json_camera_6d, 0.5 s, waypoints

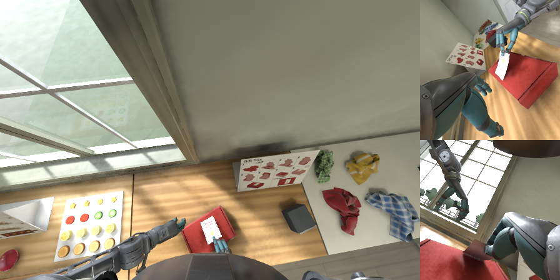R 24 487 687, -39 -39 84, -14 -87 -47, 0, tips 16 39 124, 17 49 125, 6 45 63, -10 43 56. L -178 420 686, -5 24 97, -95 29 -12, 78, tips 15 0 125, 23 -93 126, 6 -93 125, -10 -40 66. Base. Head 0 69. Camera 965, 0 -36 -93
{"right": {"position": [0.024, 0.487, 0.687], "rotation": [-0.911, 0.298, -0.284, -0.138, -0.872, -0.470], "gripper": 0.000, "thumb": [0.016, 0.039, 0.124], "index": [0.017, 0.049, 0.125], "middle": [0.006, 0.045, 0.063], "ring": [-0.010, 0.043, 0.056]}, "left": {"position": [-0.178, 0.420, 0.686], "rotation": [0.310, 0.927, -0.214, -0.950, 0.290, -0.120], "gripper": 0.078, "thumb": [0.015, 0.000, 0.125], "index": [0.023, -0.093, 0.126], "middle": [0.006, -0.093, 0.125], "ring": [-0.010, -0.040, 0.066]}, "base": [0.000, 0.000, 0.000], "head": [0.000, 1.199]}

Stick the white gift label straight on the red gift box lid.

{"right": {"position": [0.030, 0.507, 0.706], "rotation": [-0.911, 0.297, -0.285, -0.138, -0.872, -0.469], "gripper": 0.000, "thumb": [0.020, 0.049, 0.121], "index": [0.018, 0.040, 0.122], "middle": [0.006, 0.045, 0.063], "ring": [-0.010, 0.043, 0.056]}, "left": {"position": [-0.178, 0.420, 0.686], "rotation": [0.309, 0.927, -0.214, -0.950, 0.290, -0.120], "gripper": 0.078, "thumb": [0.015, 0.000, 0.125], "index": [0.023, -0.093, 0.126], "middle": [0.006, -0.094, 0.125], "ring": [-0.010, -0.040, 0.066]}, "base": [0.000, 0.000, 0.000], "head": [0.000, 1.198]}
